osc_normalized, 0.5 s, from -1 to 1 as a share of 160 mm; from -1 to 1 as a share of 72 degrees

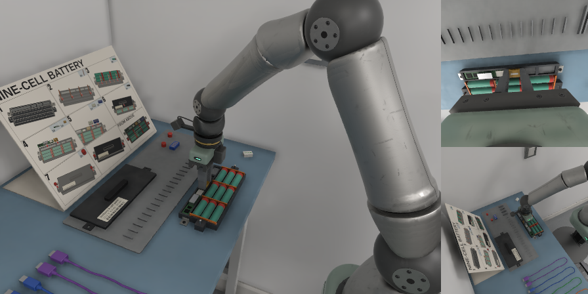R 481 -179 828, 0 0 -100, 0 -100 0, 23. Camera 229 459 1379, 27 -80 -54, -93 -37 8

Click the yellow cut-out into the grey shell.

[0.000, 0.000, 0.000, 0.000, 0.000, 0.000, 0.31]
